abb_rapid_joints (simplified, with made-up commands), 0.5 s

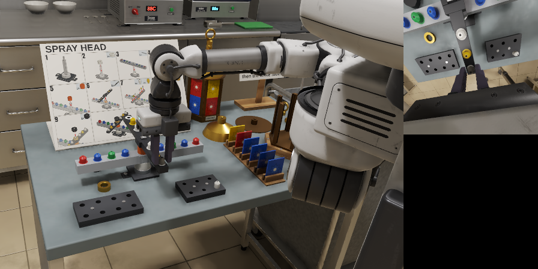R joints 70 100 -88 125 -80 86 77, 630 -44 119, -1 1 -100, -37 -93 -1, 21. Torso joints 635. Base. Camera 76 507 590, 56 -69 -46, -75 -66 9
MoveAbsJ [69.7,100.3,-87.7,124.8,-79.7,85.7,76.8], v10, fine, tool0;
g_MoveTo 20.6;
Set_torso [635.3];
Set_base [0.0,0.0,0.0];

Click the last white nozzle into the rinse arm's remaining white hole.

MoveAbsJ [70.1,101.2,-86.0,124.5,-78.0,86.6,76.4], v20, fine, tool0;
g_MoveTo 24.5;
Set_base [-0.1,0.0,0.0];
